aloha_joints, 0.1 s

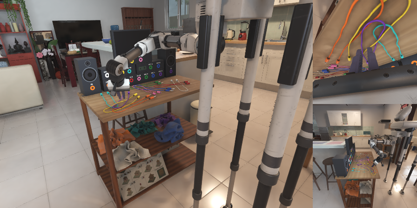R joints 0 94 -105 114 69 -101 146, 591 306 863, 46 -27 -85, 51 86 1, 14. Torso joints 654. Base. Camera -313 671 1209, 77 -51 -39, -57 -82 -5
[-0.005, 1.639, -1.837, 1.996, 1.203, -1.762, 2.544, 0.12, 0.654, 0.000, 0.000, 0.000]

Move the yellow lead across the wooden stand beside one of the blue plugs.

[-0.025, 1.618, -1.838, 1.932, 1.241, -1.792, 2.629, 0.12, 0.650, 0.000, 0.000, 0.000]
